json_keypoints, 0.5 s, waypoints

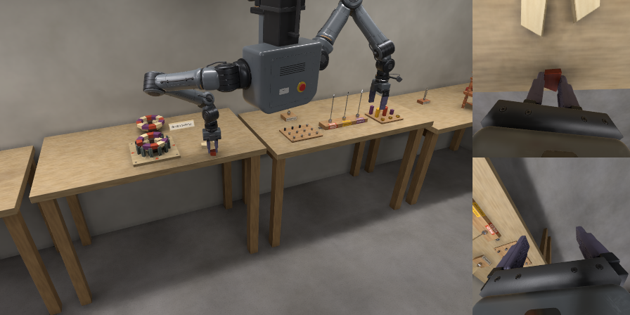R -111 -577 1108, 0 0 -100, -94 34 0, 94. L 265 219 891, 0 0 -100, -38 -92 0, 29. Base. Camera -1149 907 1782, 74 -44 -51, -52 -86 -2
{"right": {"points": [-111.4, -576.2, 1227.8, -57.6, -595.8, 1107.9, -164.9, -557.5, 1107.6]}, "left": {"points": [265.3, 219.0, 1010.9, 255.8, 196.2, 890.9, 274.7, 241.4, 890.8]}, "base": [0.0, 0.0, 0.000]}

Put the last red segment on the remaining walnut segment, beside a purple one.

{"right": {"points": [-111.4, -576.1, 1227.7, -57.5, -595.6, 1107.9, -164.8, -557.3, 1107.6]}, "left": {"points": [287.2, 241.3, 1084.3, 280.3, 221.4, 964.4, 294.5, 259.9, 964.2]}}
